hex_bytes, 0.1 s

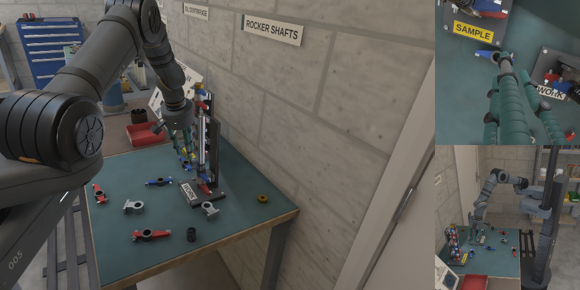R -95 520 820, 12 97 22, 99 -10 -7, 42. Base. Camera 608, 2 51 86, 100 -3 0

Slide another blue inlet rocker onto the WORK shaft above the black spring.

7EC8078597FA8097F3AC8800800800
